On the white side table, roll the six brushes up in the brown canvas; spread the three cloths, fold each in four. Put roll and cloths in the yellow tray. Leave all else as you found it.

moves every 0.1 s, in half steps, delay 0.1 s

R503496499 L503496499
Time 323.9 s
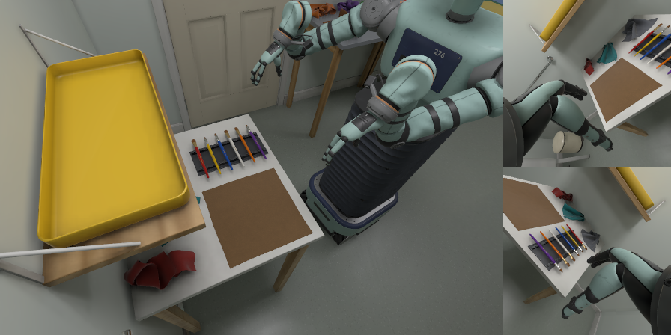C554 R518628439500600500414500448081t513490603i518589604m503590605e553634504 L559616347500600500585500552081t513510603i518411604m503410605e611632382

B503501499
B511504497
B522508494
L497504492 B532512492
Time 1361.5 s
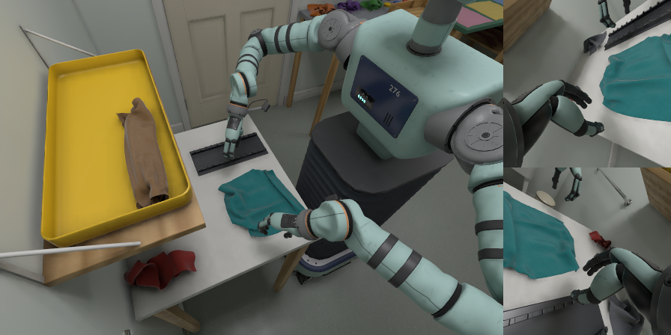C554 R491654379497600492465492407040t512513604i517566605m504566605e512616476 L521654311492600502596509473040t513487605i518435605m503435605e600601253

R521506495499510497500 L518504518503492499500
R529506492500512496500i500495500m500495500 L522508522504490497500t500494500i500505500m500505500
R534508490500514496500t500504500i500495500m500496500 L527510527504488496500t500496499m500501499
R539512488501516494500m500498500 L532512529504488496500t500490498i500507499m500503499
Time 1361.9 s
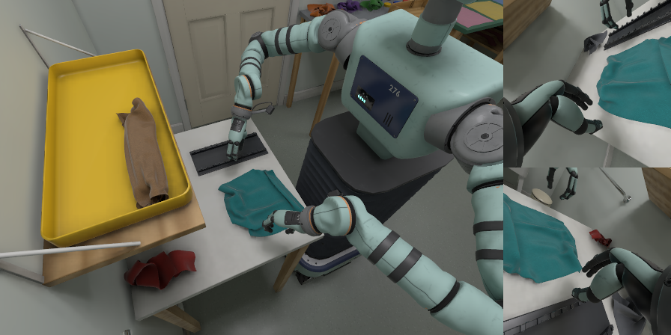C554 R495655377499600492459492409032t513517604i517562606m504561605e513619475 L524656314493600504597508478031t513482605i518439606m503439605e601604254

R542514487499516493500t501509499i500494499m500497499 L533514532504486496500t500497500i500503500m500501500
R542516487499516493500t500501500i500498500m500499500 L534516535506486496500t500493499i500505499m500503500e495530511
R542516487501516494500i501500500 L534514535506486496500t500504501i500497501m500500501
R542516487501518494500 L534516535504484496500i500497500
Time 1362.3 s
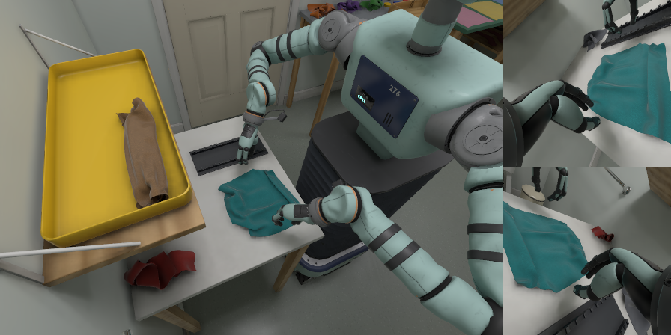C554 R504659375503600492448494415022t513523604i517556605m504558605e515626472 L531659321495600507599506488021t513476604i518444605m503441605e601611256

R542514487499518493500 L532516534504484496500m500499500
R541516489499516493500i500501500 L531516531506486496500
R537516489501514494500 L530516529506488496500
R531516491500512496500 L525516526504490497500
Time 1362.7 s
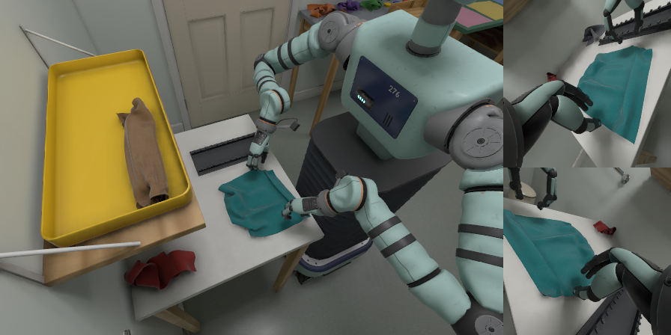C554 R513663372507599491437498423025t513520604i518558605m504558605e519635467 L538663329497599511600503500026t513480605i518441605m503441605e601620259

R526516493499510497500 L521516521502492496500
R520514496501506498500 L515514514502494496500
R513512497501504498500 L511514510
R505514498 L506514505500498500500
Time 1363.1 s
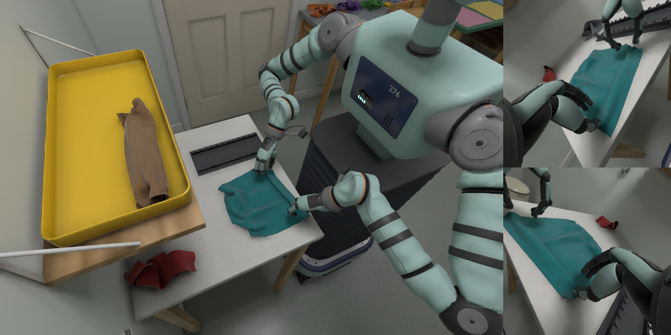C554 R518667370509599491431500428026t513520604i518559605m504558605e523641464 L543667333499599513600500507026t513480605i518441605m503441605e602626263

R502514501 L504512502
R502512501 L502512501
R502512501 L502512501
R502510501 L500510500
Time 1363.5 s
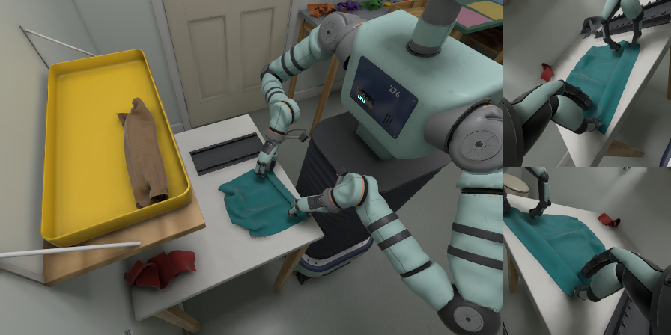C554 R519671370510599491430500428026t513520604i518559605m504558605e525642464 L543671334499599513600500508026t513480605i518441605m503441605e604629264

R502508501 L500510500
R502508501 L502508501
R502504501 L502504501
R502500501
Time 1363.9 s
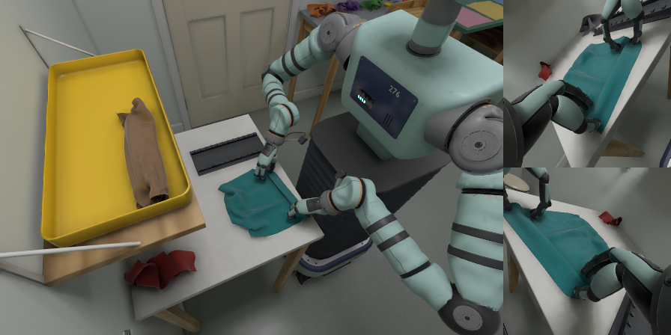C554 R519673370510599491430500428026t513520604i518559605m504558605e526643464 L543673334499599513600500508026t513480605i518441605m503441605e604629265

hold
Lm500500501
hold
Lt500501500
R502500501
Lm500499501
R502502501 L502502501
Rm499501500
hold
Rt500502500i500497500m500497500 Lt500497500i500502500m500502500
Rt500504500i500495500m500496500 Lt500494500i500504500m500505500
Ri500495500m500496500 Li500504500
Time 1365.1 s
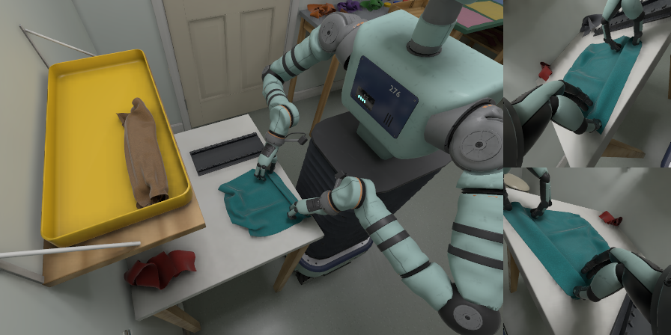C554 R519674370510599491431500428025t513521604i518558605m503558605e526643464 L543674334498599513600501508026t513480605i518441605m504442605e605630265

Rt500504500i500495500m500496500 Lt500495500i500505500m500504500
Rt500504500i500495500m500496500 Lt500495500i500505500m500504501
R500502500t500504500i500495500m500496500 Lt500495500i500505500m500504501
Rt500504500i500494500m500496500 Lt500495500i500505500m500504501
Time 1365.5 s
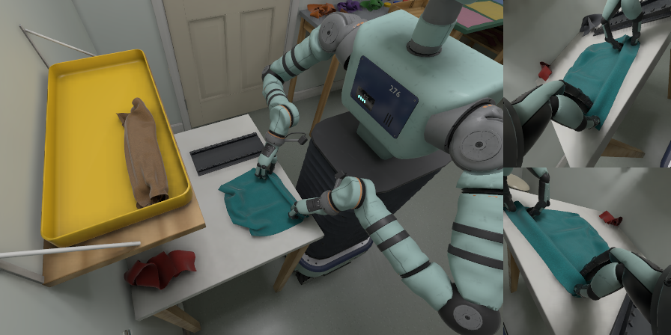C554 R519674370510599491430500428016t513524604i518552606m503553605e526643464 L543674334499599513600500508015t513474605i518447605m504448605e604630265

Rt500504500i500494500m500496501 Lt499495500i500505500m500504501
Rt499504500i500494500m500496501 Lt499495500i500505500m500504501
Rt499505500i500494499m500496500 Lt499494500i500505500m500504501
Rt499505500i500494499m500495500 Lt500494499i500506500m500504500
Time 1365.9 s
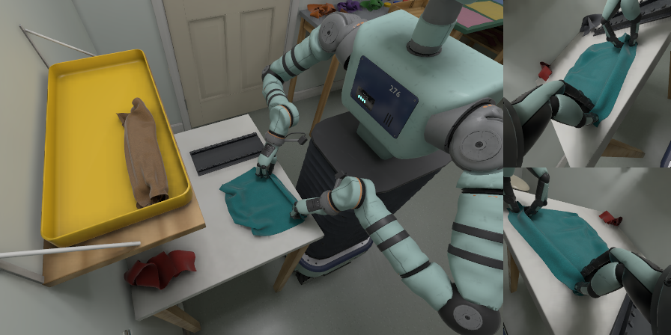C554 R519674370510599491430500428006t513528605i518545606m503548605e526643464 L543674334499599513600500508004t513469605i518452606m504454605e604630265

Rt500505500i500494499m500495500 Lt500492499i500506499m500505500
Rt500501500m500494500 L502502501t500496499i500508498m499500500
Rt500507498i499496499m500497499 Lt500492498i499505498m500501499
R501502503t501515495i498493497m501495497 L502502501t501486495i498508497m500504498
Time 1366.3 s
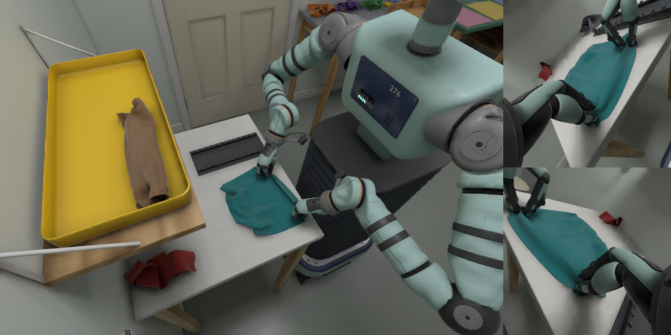C554 R519673370510599490431500428002t513528606i518541605m503545606e526643464 L543673334499599513600500508000t513469606i519456606m504456606e604629265

Rt501521493i498490496m501494497 Lt501480493i498511496m500506498
Lt501480492i499513495m500506497
R502502501i499488495 Li499513495
hold
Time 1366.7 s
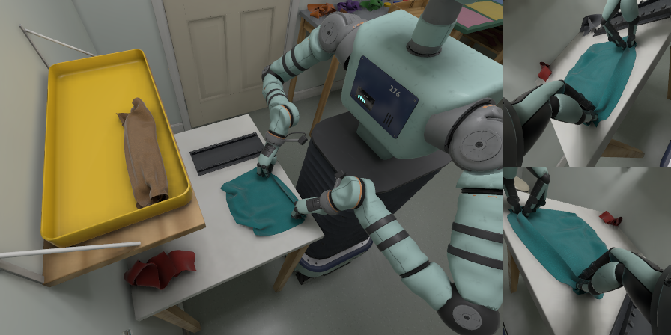C554 R519673370510599490431500428000t513531605i516542605m504542605e526643464 L543673334499599513600500508000t513468606i519456606m503457605e604630265

Lt500479492m501505498
Rm500495497 Li497513495
hold
Ri495491496 L503502499
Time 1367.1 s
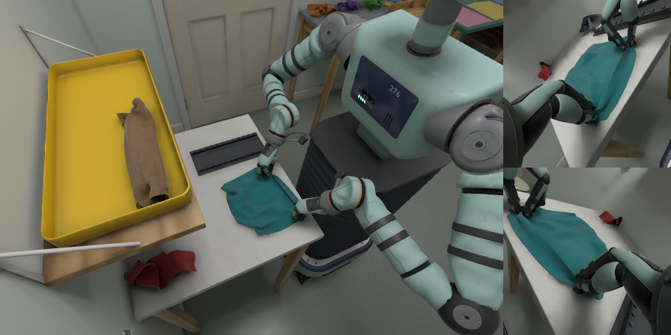C554 R519673370510599490430500428000t513531605i522539605m504543605e526643464 L543674334499599514600500508000t513467606i518456606m504459604e604630265

hold
R499504502
hold
Ri496490495
hold
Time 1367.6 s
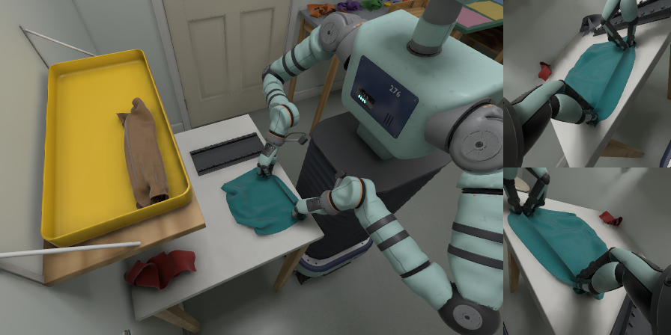C554 R519673370510599490430500428000t512532605i520540605m504543605e526643464 L543674334499599514600500508000t513467606i514455606m504459604e604630265

R499502502
Ri497488495
R499504502
hold
